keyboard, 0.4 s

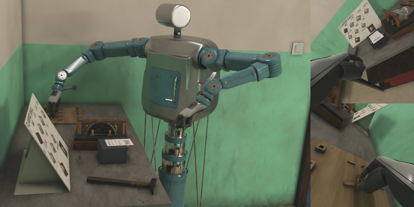R -526 670 2137, 0 100 0, -25 0 -97, 3, tips 15 34 124, 16 59 125, 6 44 69. L 164 547 1600, 0 100 0, 87 0 49, 0, tips 33 -78 95, 29 -110 121, 5 -40 64. Base. Camera 1535, 2 26 97, 100 -6 0

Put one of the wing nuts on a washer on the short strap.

R> d3 r22 s3 x3 middle 0 0 -3
